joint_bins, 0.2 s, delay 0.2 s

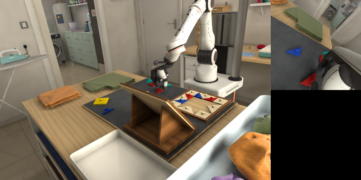R joints -14 9 114 -61 91 100, 505 -24 34, 0 1 -100, -17 -99 -1, 11, tips 24 44 154, 25 90 157, 9 62 105, -14 57 94, -31 56 84. Torso joints 372. Base. Camera 1250 775 510, -53 -75 -40, -79 61 -10

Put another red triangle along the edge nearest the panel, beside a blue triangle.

128 129 129 129 125 131 4 128 128 128 129 126 128 128 128 128 128 128 128 128 128 128 128 128 128 128
